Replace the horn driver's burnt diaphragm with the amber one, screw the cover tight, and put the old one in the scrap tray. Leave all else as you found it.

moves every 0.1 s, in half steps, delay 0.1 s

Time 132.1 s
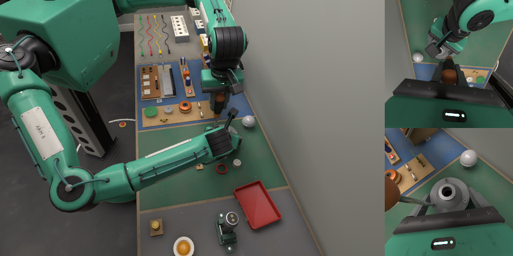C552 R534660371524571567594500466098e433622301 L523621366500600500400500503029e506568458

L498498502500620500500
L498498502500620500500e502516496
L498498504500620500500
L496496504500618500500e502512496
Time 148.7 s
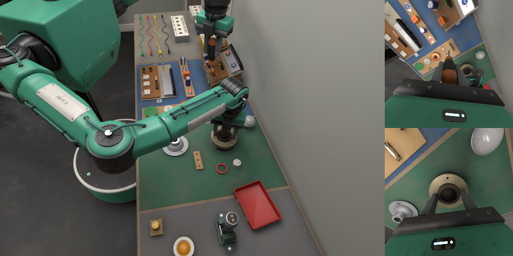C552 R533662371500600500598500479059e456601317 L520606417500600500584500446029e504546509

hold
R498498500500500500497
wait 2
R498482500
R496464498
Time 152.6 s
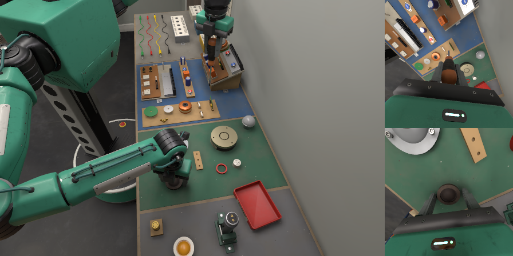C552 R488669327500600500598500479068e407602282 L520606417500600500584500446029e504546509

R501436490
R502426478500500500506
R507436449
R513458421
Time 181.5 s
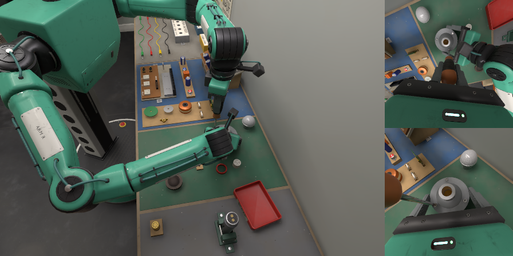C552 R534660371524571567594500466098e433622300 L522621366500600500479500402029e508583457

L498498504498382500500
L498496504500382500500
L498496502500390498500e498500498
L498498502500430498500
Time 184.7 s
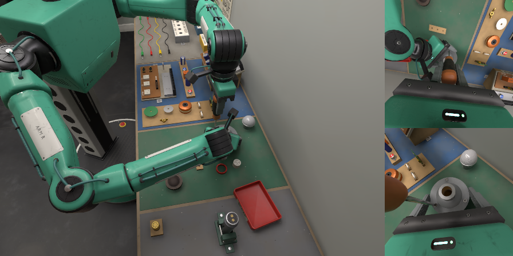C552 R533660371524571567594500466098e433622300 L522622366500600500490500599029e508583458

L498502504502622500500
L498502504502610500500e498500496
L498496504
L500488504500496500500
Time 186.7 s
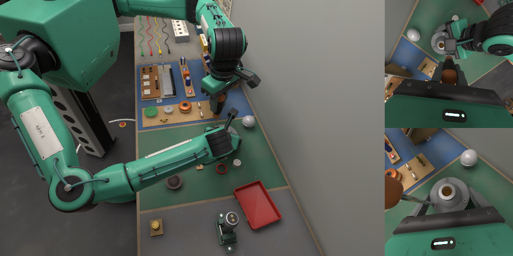C552 R533660371523571567594500467098e433621300 L522621366500600500432500427029e508583457

L498498504500382498500
L498498504500382500500e498500496
L498496502500382500500
L498496504500382498500
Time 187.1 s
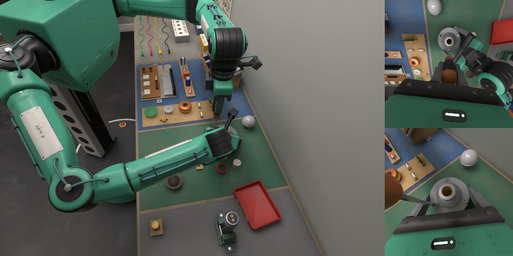C552 R533660371523571567594500467098e433621300 L522621366500600500512500401029e508583457

L498498502500382498500e498500500
L498498504498390498500
L498498504498430500500
L498498502500474500500
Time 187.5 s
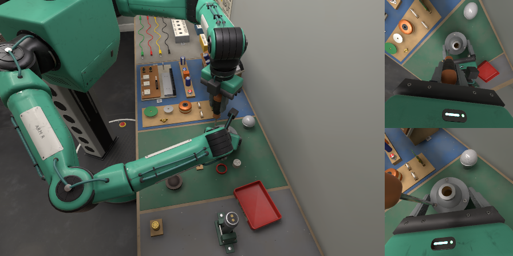C552 R533660371523571567594500467098e433621300 L522621366500600500580500440029e508582458

hold
hold
L498500504
L498504504
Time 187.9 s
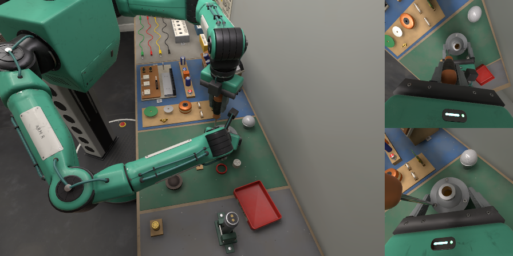C552 R533660371523571567594500467098e433621300 L522621366500600500582500443029e508582457

L498506504
L498506502500508500500
L498504504500548500500
L498502504500592500500e500500494
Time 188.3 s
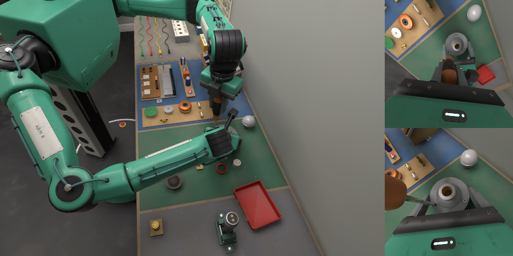C552 R533660371523571567594500467098e433621300 L522622366500600500579500439029e508583458

L498502504500616502500
L498502502500622502500
L498502502500622502500e498502494
L498502502500622502500
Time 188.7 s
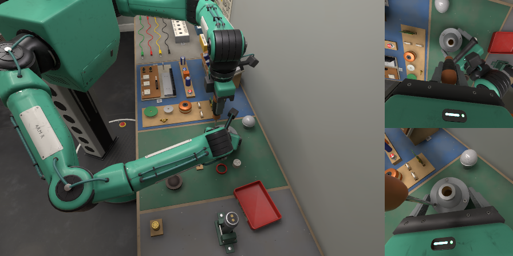C552 R533660371523571567594500467098e433621300 L522622366500600500508500400029e508583458

L498502502500622502500
L498502502500622502500e498502498
L498502504500622502500
L496502504500622502500
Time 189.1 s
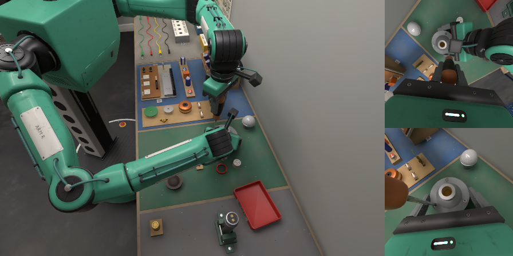C552 R533660371523571567594500467098e433621300 L522622366500600500428500431029e508583458

L496502502502622502500e496502496
L498502502502622502500
L498502504502624502500
L498502504500622502500e500502498
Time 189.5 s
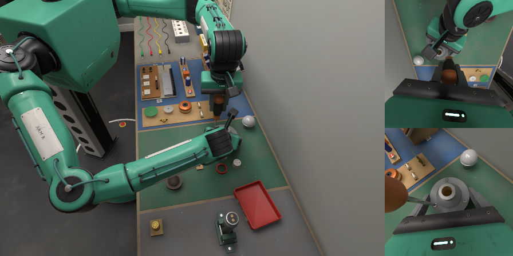C552 R533660371524571567594500466098e433622300 L522623366500600500401500513029e508583457

L496502504500622502500
L496502504502622500500
L496502504502622500500
L498502504502622502500e498500496
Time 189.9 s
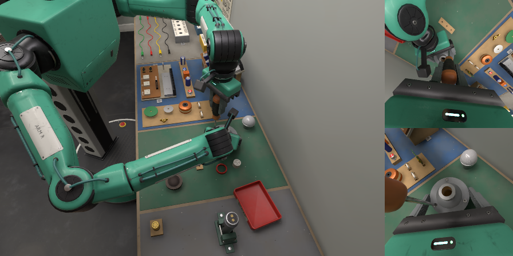C552 R533660371524571567594500466098e433621300 L522623366501600500448500585029e508583458

L500502504502620502500
L498502504502620502500
L498502504500622502500e500502496
L498502504500612500500
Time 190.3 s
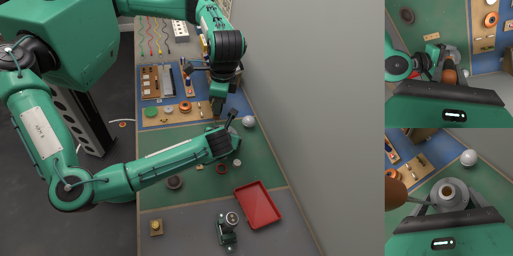C552 R533660371524571567594500466098e433621300 L522623366500600500533500594029e508583457

L498494504500558500500
L498488504500496500500
L500488504500438500500
L498492504500400500500e497496492
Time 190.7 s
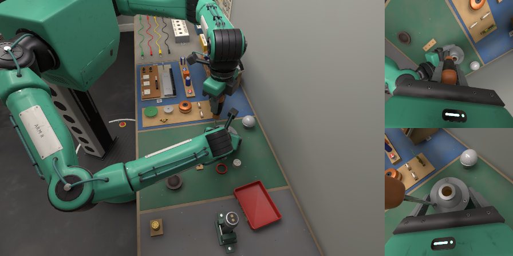C552 R533660371523571567594500466098e433621300 L522621366500600500549500587029e508582458

L498496502500386500500e496496496
L498496502500384498500
L498496502500382498500
L498496502500382498500e498500496
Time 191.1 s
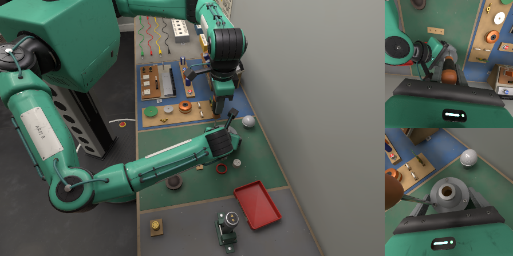C552 R533660371523571567594500466098e433622300 L522621366500600500467500594029e508582457

L498498504500382500500
L498498504500382500500
L498498504500382498500e498498498
L498498502500382498500
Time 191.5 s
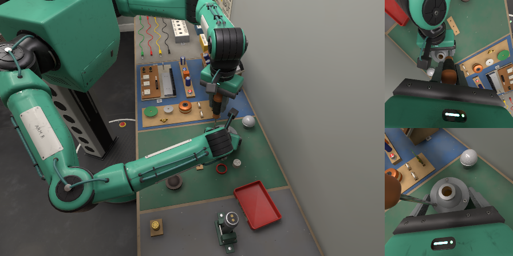C552 R533660371523571567594500467098e433621300 L522621366500600501411499546029e508582457

L500496502498382498500
L498498504498382500500e500502500
L498498504500382500500
L498496504500382500500
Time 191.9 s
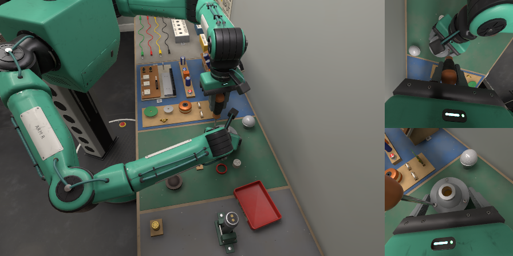C552 R533660371523571567594500467098e433621300 L522621366500600500408500462029e508582458

L498498502500382498500e498502496
L498498504500382498500
L498498504498382498500
L498498502498382500500e500500496
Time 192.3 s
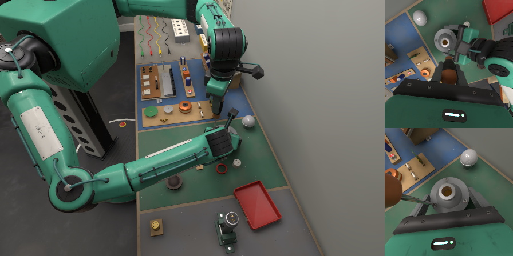C552 R533660371523571567594500467098e433621300 L522621366500600500480500402029e508582458

L500498502498382500500
L498496504500382498500
L498498504500382498500e498500496
L498498502500390500500
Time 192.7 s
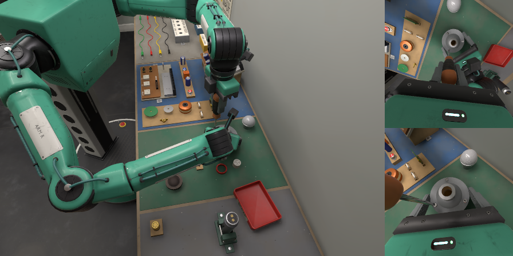C552 R533660371523571567594500467098e433621300 L522621366500600500562500421029e508582458

L498496504498430500500
L498496504
hold
L498498502500500500500
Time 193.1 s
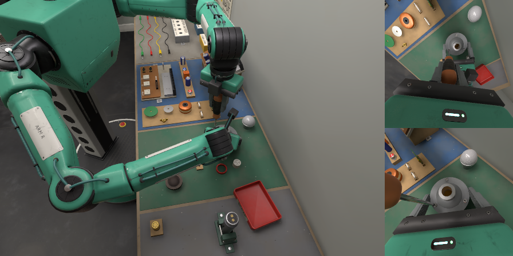C552 R533660371523571567594500467098e433621300 L522621366500600499583500444029e508582458

hold
hold
L498502504
L498506504
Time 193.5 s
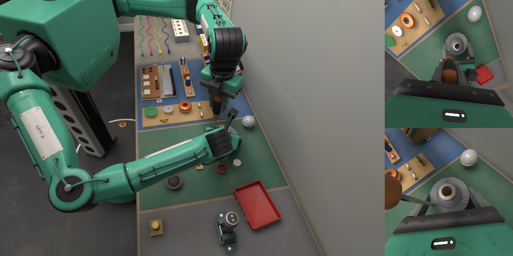C552 R533660371523571567594500467098e433621300 L522621366500600500583500444029e508582458

L498508504
L498506504500508500500
L498502504500548500500
L498502502502594502500e496500496
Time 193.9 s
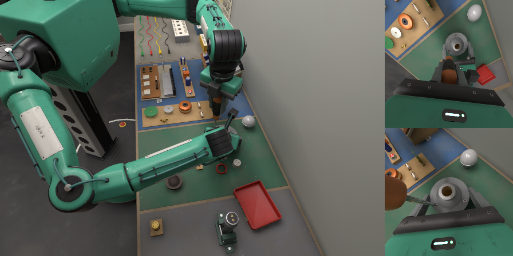C552 R533660371523571567594500467098e433621300 L522623366500600499579499439029e508583458

L500502502502616502500
L498502502502622502500
L498502504500622502500e500502494
L498502504500622502500
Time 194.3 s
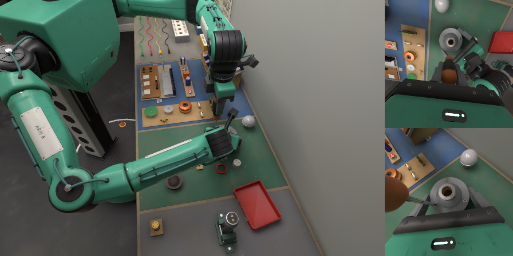C552 R533660371523571567594500467098e433621300 L522623366500600500497500400029e508583458

L498502504500622502500
L498502502500622500500e498504496
L498502502500622502500
L498502502500622502500
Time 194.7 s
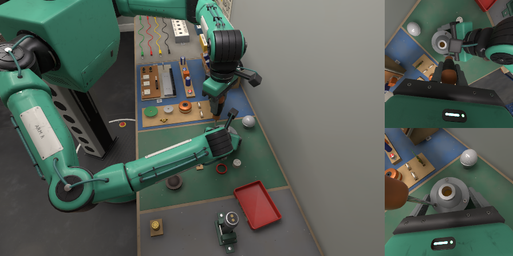C552 R533660371523571567594500466098e433621300 L522623366500600500427500431029e508583458

L498502502500622502500e498502498
L496502504500622500500
L496502504500620500500
L498502504502620502500e498502494
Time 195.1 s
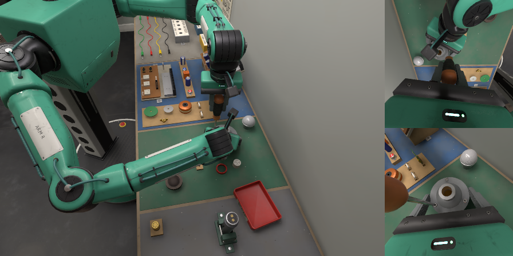C552 R533660371523571567594500466098e433622300 L522623366500600500401500513029e508583458

L498502502502622502500
L498502504502622502500
L498502504500622502500e498500498
L498502504500620502500
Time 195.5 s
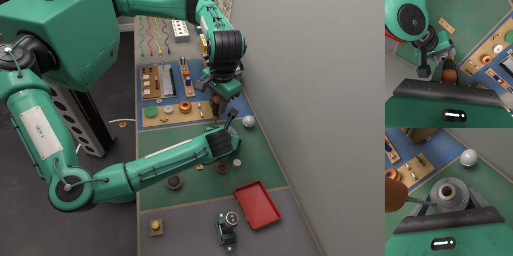C552 R533660371524571567594500466098e433621300 L522623366500600500458500591029e508582458

L498502504500620500500
L498504504502622500500
L498504504502622502500e498502496
L498502504500612502500
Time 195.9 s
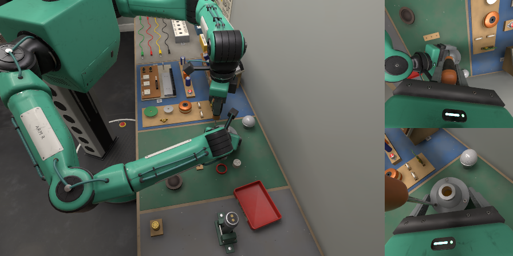C552 R533660371524571567594500466098e433621300 L522623366500600500544500590029e508583458

L498496504500558500500
L498488504500496500500
L498488504500438500500
L498492502500400500500e497496492
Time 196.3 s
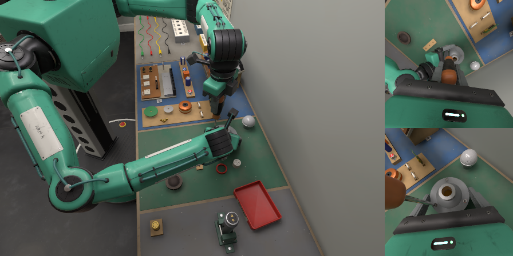C552 R533660371523571567594500466098e433621300 L522622366500600500557500582029e508582458

L498496502500386500500e497496492
L498496502500384498500
L498498504500382498500
L498498504500382498500e498496498
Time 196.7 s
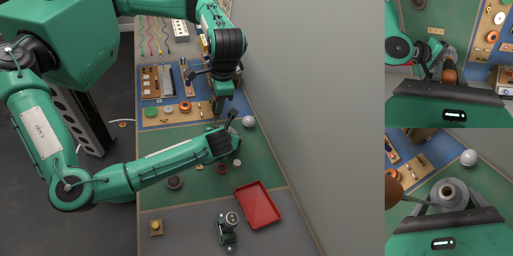C552 R533660371523571567594500466098e433621300 L522621366500600500477500597029e508582458

L498498504500382500500
L498496502500382500500
L498496502500382500500
L498498502500382498500e498500496
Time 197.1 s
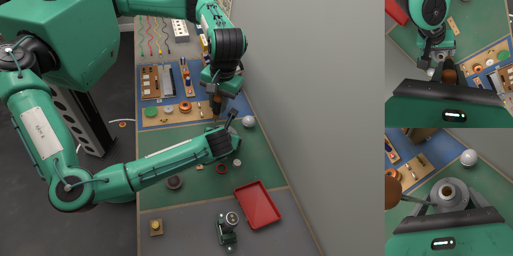C552 R533660371523571567594500466098e433621300 L522621366500600501407499536029e508582457

L500498504500382498500
L500498504498382498500
L498498504498382500500e500500498
L498498504500382500500
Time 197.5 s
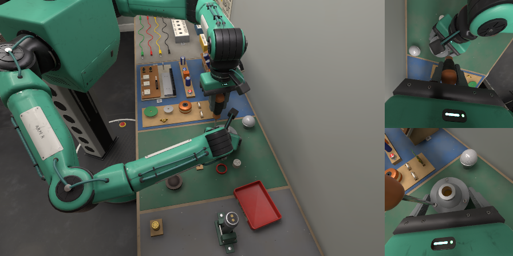C552 R533660371523571567594500466098e433621300 L522622366500600500412500452029e508582458

L498496504500382500500
L498498502500382498500e498500496
L498498502500382498500
L498496504498382498500
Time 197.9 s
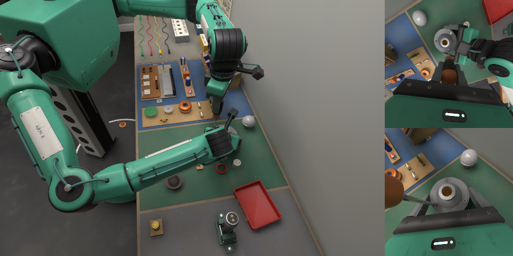C552 R533660371523571567594500467098e433621300 L522622366500600500469500405029e508582458

L498498504498382498500e500500498
L498498504500382500500
L498496504500382500500
L498498504498390498500e500500498
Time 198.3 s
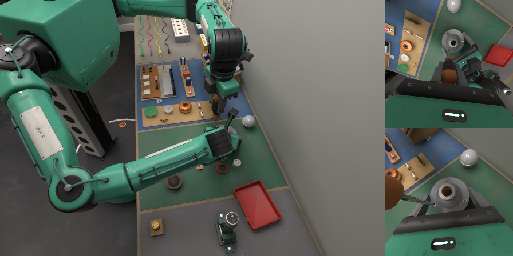C552 R533660371523571567594500467098e433621300 L522621366500600500561500421029e508582458

L498498502498430498500
L498496502500474500500
hold
hold
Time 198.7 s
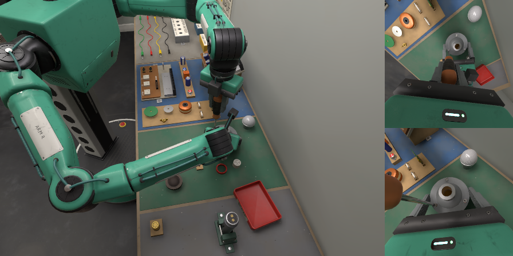C552 R533660371523571567594500467098e433621300 L522621366500600500583500444029e508581458

L500502504
L500506504
L498508504
L498506504500508500500
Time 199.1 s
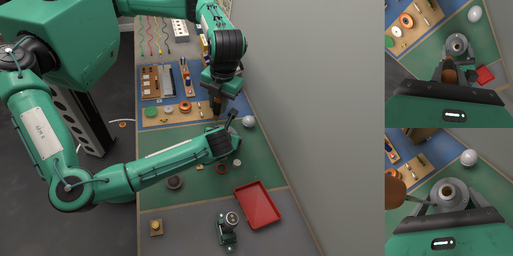C552 R533660371523571567594500467098e433621300 L522622366500600500582500443029e508582458

L498502504500548500500
L498502504500592500500
L498502504502616500500e498502494
L500502502502622502500
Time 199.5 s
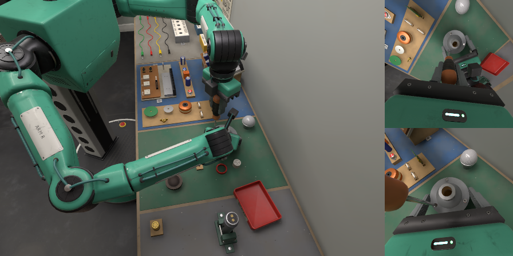C552 R533660371523571567594500467098e433621300 L522623366500600500550499414029e508583458

L500502502502624502500e496500496
L498502504500624502500
L498502504500622500500
L498502504500622502500e500504494
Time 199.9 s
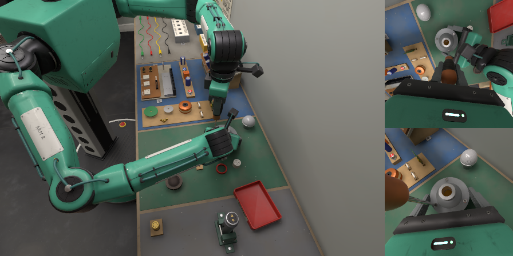C552 R533660371523571567594500467098e433622300 L522623366500600500464500407029e508582458

L498502502502622502500
L498502504502622500500
L496502504500622500500e500502494
L498502504500622502500
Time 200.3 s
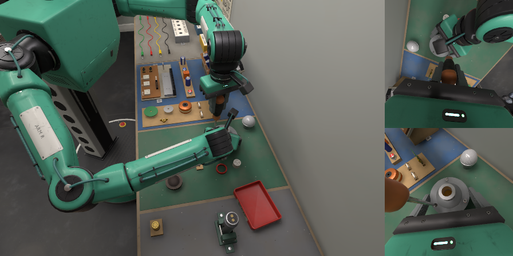C552 R533660371523571567594500466098e433621300 L522623366500600500402500480029e508582458

L498502504502622502500
L498502502502622502500e496502494
L498502504502622502500
L498504504502620502500
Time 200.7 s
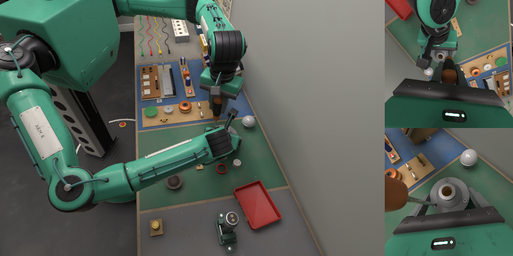C552 R533660371523571567594500466098e433621300 L522623366500600500416500555029e508582458

L498504504500620502500e498504498
L498504504500622500500
L498504504502622500500
L498504504502620500500e499502492
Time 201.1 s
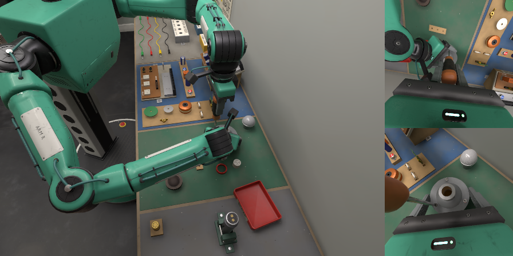C552 R533660371523571566594500466098e433622300 L522623366500600500490500599029e508582458

L498504504502620502500
L498502506500612502500
L498496504500558500500
L498488504500496500500
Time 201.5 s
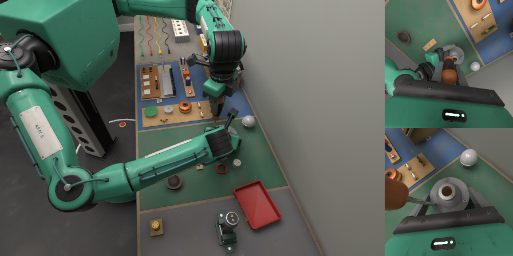C552 R533660371523571567594500466098e433621300 L522623366500600500565500576029e508583458

L498488504502438500500e495492492
L498492504500402500500e497492492
L498496502500386498500e498496494
L500496502500382498500
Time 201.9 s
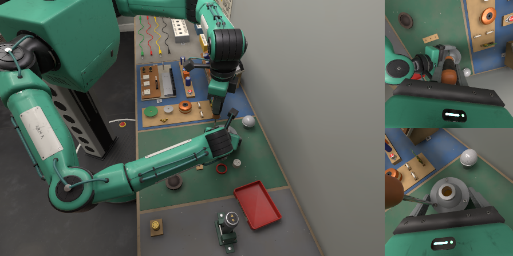C552 R533660371523571567594500466098e433621300 L522622366500600500521500598029e508582458

L498498502500382498500
L498498504498382500500e500500496
L498498504498382500500
L498496504500382498500
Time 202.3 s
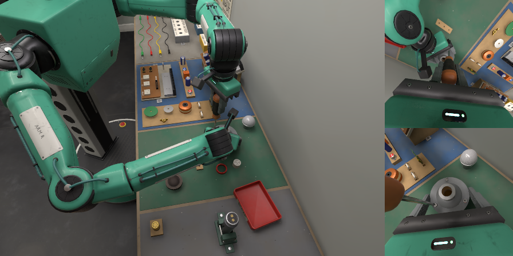C552 R533660371523571567594500466098e433621300 L522622366500600500439500579029e508582458

L498498502500382498500e497500492
L498498502500382500500
L500496504500382500500e498500494
L498496504500382500500
